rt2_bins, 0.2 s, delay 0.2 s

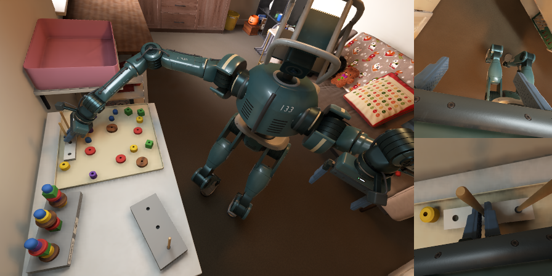R 584 -602 51, 55 -34 -77, -52 -85 0, 7. L 300 293 320, 0 0 -100, 0 -100 0, 110. Base. Camera 753 79 778, -60 -26 -76, -57 80 17

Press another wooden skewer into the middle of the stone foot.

0 129 128 138 128 128 128 255 128 128 128 128 128 128 0 128 128 128
